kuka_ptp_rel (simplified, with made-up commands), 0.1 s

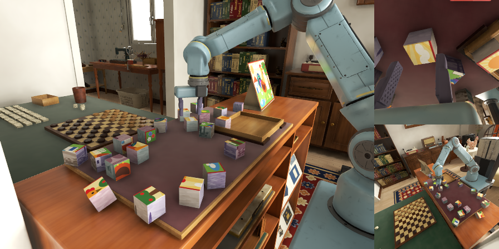R joints 34 37 52 97 -52 73 -135, 569 11 78, 0 1 -100, -61 -80 -1, 52. Torso joints 347. Base. Camera 123 633 309, 58 -74 -34, -78 -62 0

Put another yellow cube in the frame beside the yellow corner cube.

PTP_REL {A1 -0.24, A2 0.65, A3 -0.43, A4 0.70, A5 -0.26, A6 -1.39, A7 1.04}
